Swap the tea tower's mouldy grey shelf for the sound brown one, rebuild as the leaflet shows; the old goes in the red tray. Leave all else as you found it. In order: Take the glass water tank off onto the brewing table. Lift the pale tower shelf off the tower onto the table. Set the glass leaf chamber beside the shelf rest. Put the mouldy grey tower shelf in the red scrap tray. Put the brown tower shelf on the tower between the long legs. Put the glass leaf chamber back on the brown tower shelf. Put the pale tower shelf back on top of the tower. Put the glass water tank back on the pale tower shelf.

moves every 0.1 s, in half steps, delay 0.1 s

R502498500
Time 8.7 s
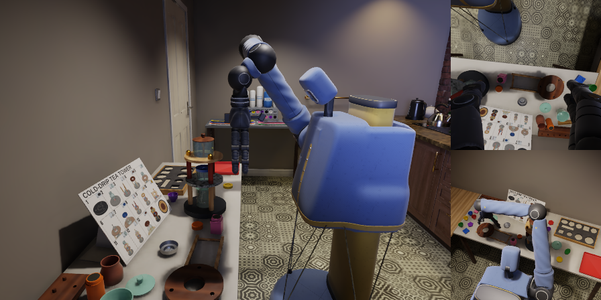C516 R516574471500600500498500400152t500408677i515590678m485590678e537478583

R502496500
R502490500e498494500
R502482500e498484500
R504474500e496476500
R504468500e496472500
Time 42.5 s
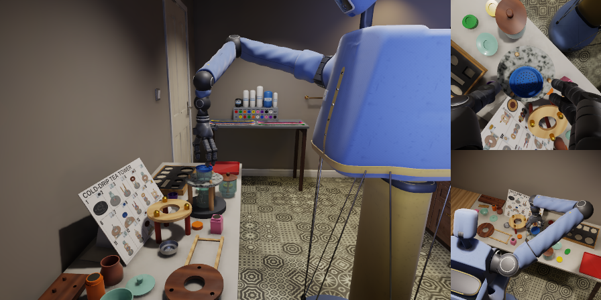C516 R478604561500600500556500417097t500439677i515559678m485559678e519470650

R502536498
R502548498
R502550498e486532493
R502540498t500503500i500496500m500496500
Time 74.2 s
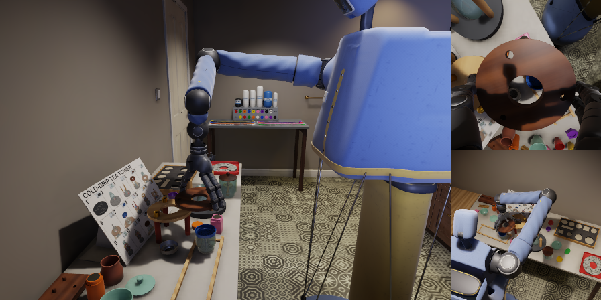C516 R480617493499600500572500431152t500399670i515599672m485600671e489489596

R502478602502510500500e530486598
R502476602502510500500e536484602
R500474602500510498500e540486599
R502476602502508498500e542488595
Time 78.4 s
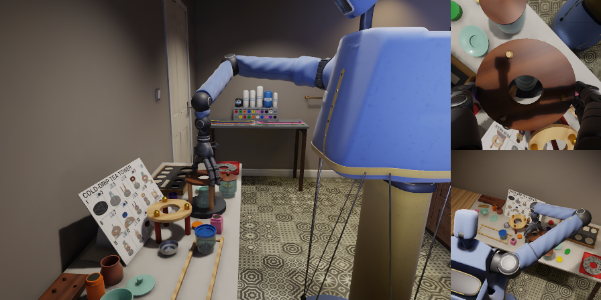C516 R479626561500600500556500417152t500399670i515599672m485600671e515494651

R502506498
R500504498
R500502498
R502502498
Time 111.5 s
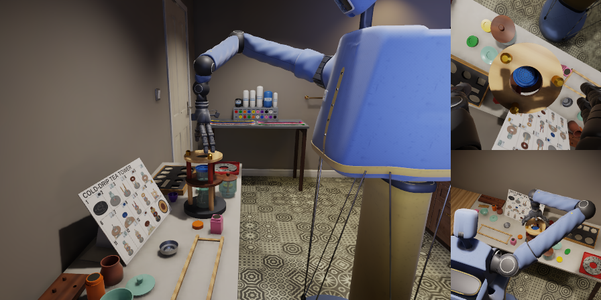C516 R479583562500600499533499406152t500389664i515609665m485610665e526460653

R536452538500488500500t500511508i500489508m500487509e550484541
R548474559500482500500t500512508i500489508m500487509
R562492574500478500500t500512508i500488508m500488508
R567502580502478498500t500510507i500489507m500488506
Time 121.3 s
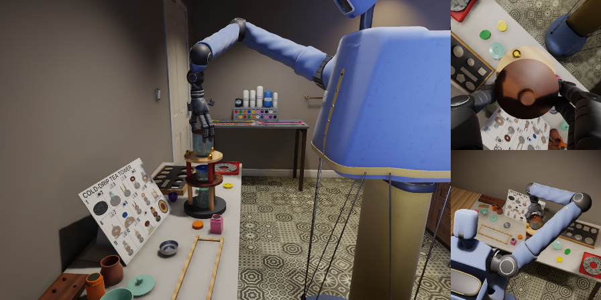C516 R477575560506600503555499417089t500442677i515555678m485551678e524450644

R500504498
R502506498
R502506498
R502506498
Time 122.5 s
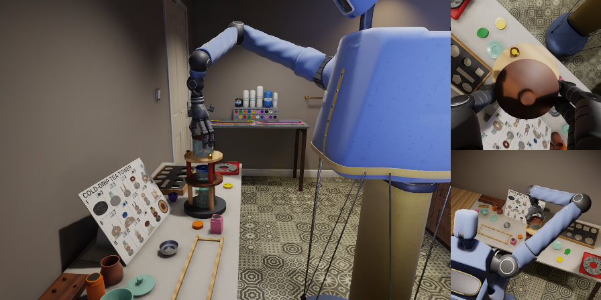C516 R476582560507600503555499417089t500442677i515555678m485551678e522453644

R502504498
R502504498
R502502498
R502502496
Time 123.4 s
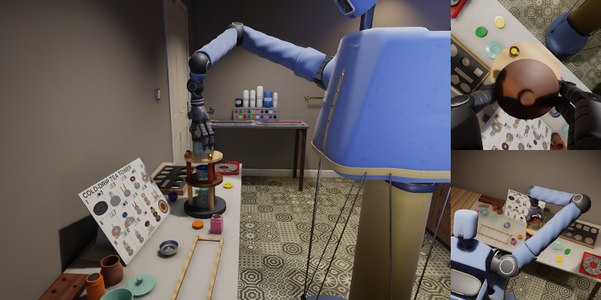C516 R476584560507600503555499417089t500442677i515555678m485551678e522455644

hold
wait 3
R504498498t500515499i500486499m500491500
Rt500504500i500497500m500498500
Rt500499500i500501500m500501500
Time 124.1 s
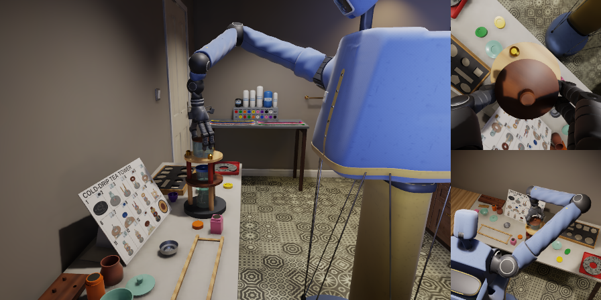C516 R477584560507600503555499417091t500441677i515556678m485552678e522455644

Rt500498500i500502500m500502500
R502498498t500497500i500503500m500503500
Rt500495500i500505500m500507500
Rt500488500i500512500m500517500
Rt500492500i500510500m500514500
hold
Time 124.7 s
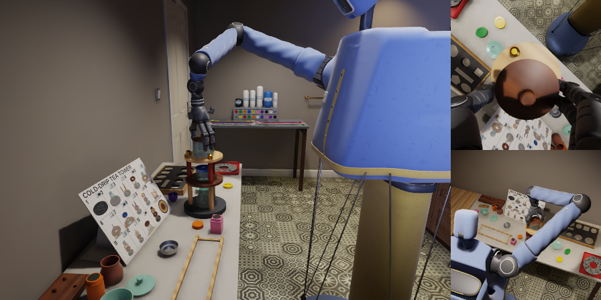C516 R477584560506600503555499417114t500430677i515567678m485566678e522455644

hold
hold
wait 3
R502482498
R502462498
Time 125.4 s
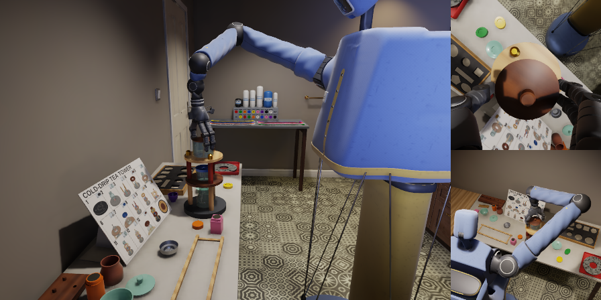C516 R477583560507600503555499417116t500430677i515568678m485569678e522454644

R502432498
R504408496e528454502
R508396495e532444498
R517394491t500496500i500504500m500504500e534448500
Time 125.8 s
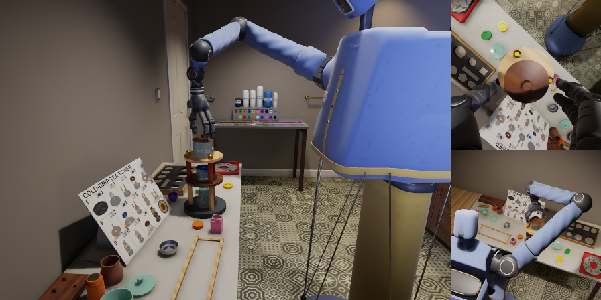C516 R477566560506600503555499417116t500430677i515568678m485569678e528444644

R539408484t500488500i500512500m500512500e534458504
R555428479e532462504
R551452481e528458496
R535472486e525458490
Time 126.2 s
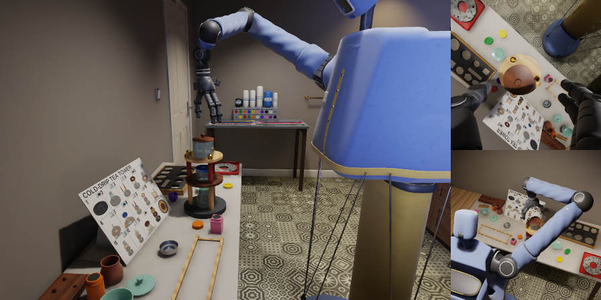C516 R486550557506600503555500417139t500419677i515580678m485580678e536434645

R519486491e515474491
hold
R504498498
hold
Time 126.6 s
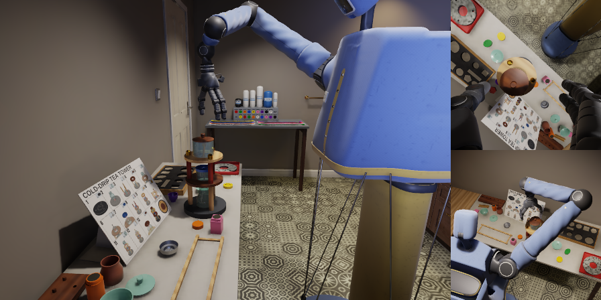C516 R488548556506600503555499417140t500418677i515580678m485580678e538430643

hold
hold
R502496496
hold
hold
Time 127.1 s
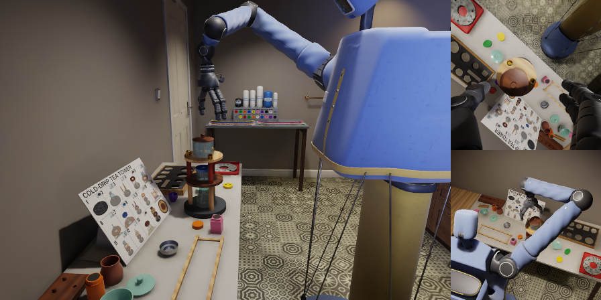C516 R488548556506600503555499417140t500418677i515580678m485580678e538430643

hold
hold
hold
hold
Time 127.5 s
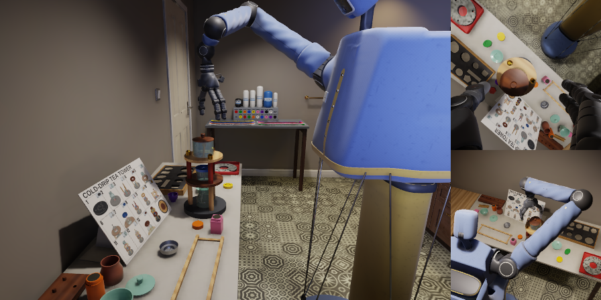C516 R488548556507600503555499417140t500418677i515580678m485580678e538430643

hold
hold
hold
hold
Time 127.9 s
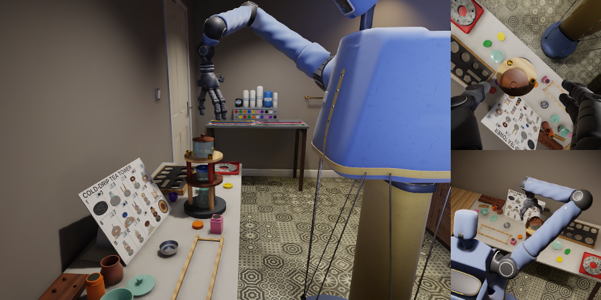C516 R488548556506600503555499417140t500418677i515580678m485580678e538430643

done
